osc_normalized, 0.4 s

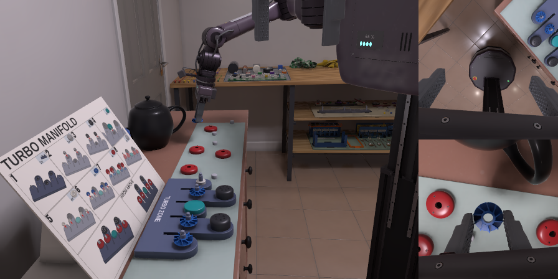R 227 -624 100, 22 -12 -97, -46 -89 0, 38. L 504 87 436, 0 0 -100, 0 -100 0, 110. Camera 861 425 475, -51 -79 -35, -83 56 -5

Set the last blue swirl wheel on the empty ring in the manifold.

[0.317, 0.512, 0.031, -0.001, 0.009, 0.291, 0.38, 0.005, -0.002, -0.002, 0.000, 0.000, 0.000, -1.00]
